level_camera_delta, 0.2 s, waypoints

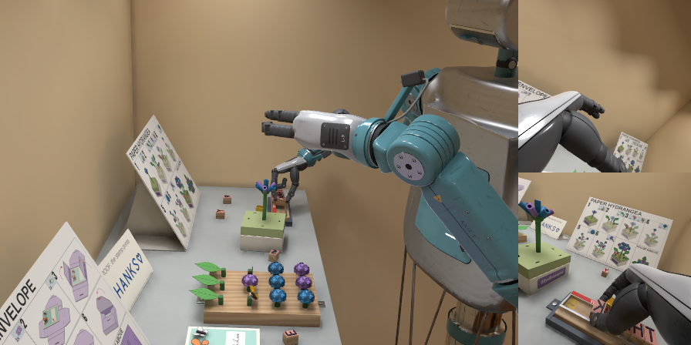R 96 645 1654, -12 89 -44, -99 -13 0, 11, tips 15 28 124, 15 63 125, 7 44 63. L 84 207 861, -10 13 99, 99 -1 10, 96, tips 15 12 123, 21 -106 124, 4 -106 125. Base. Camera 705, 1 32 95, 100 -4 0

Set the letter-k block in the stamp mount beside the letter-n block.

R501503502501500496489t501515496i502484495m500500500 L500500500 B500500500
